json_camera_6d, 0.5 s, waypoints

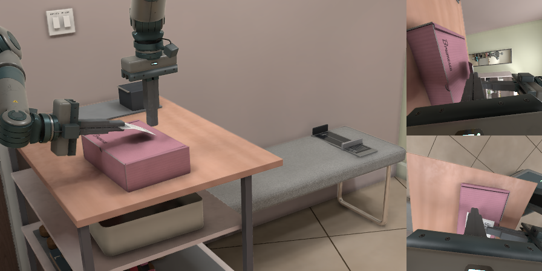R -127 -38 1379, 1 91 41, -83 24 -51, 0. L -214 -25 1400, 82 -4 57, 12 -96 -24, 0. Base. Camera 1331, -5 -93 -36
{"right": {"position": [-0.127, -0.038, 1.379], "rotation": [0.562, 0.332, -0.757, -0.827, 0.235, -0.511], "gripper": 0.000}, "left": {"position": [-0.214, -0.025, 1.400], "rotation": [-0.559, -0.271, 0.783, 0.124, -0.962, -0.244], "gripper": 0.000}, "base": [0.000, 0.000, 0.000]}

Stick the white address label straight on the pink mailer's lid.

{"right": {"position": [-0.155, -0.015, 1.445], "rotation": [0.556, 0.339, -0.759, -0.831, 0.233, -0.504], "gripper": 0.000}, "left": {"position": [-0.219, 0.005, 1.407], "rotation": [-0.565, -0.268, 0.780, 0.123, -0.963, -0.241], "gripper": 0.000}, "base": [0.000, 0.000, 0.000]}
